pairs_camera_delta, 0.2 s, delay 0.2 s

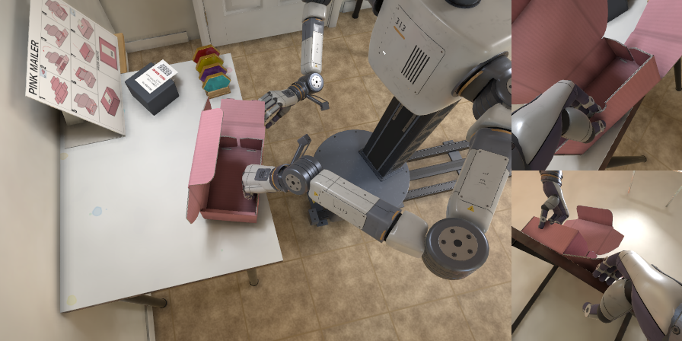R 31 -156 1145, -65 73 21, -39 -9 -92, 48, tips 15 16 124, 21 79 125, 4 79 125, -13 79 122, -27 80 109. L 6 41 975, -3 39 92, 95 30 -10, 0, tips 15 -37 124, 20 -50 125, 3 -47 123, -12 -45 121, -28 -49 109. Camera 1761, -2 -40 -92

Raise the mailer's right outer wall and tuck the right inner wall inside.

R: position x=-19 y=+23 z=-58 rotation rx=+5.4 ry=-1.6 rz=-12.1 grip=-2 thumb thumb_x=+0 thumb_y=+1 thumb_z=+0 index index_x=+0 index_y=-1 index_z=+0 middle middle_x=+0 middle_y=-1 middle_z=+0 ring ring_x=+0 ring_y=+0 ring_z=+0 little little_x=+0 little_y=+0 little_z=+0 | L: position x=+1 y=+3 z=+4 rotation rx=-0.2 ry=+0.3 rz=-0.3 thumb thumb_x=+1 thumb_y=-28 thumb_z=-13 index index_x=-1 index_y=+21 index_z=-11 middle middle_x=+2 middle_y=+10 middle_z=-7 ring ring_x=+0 ring_y=+1 ring_z=-1 little little_x=+0 little_y=+0 little_z=+0
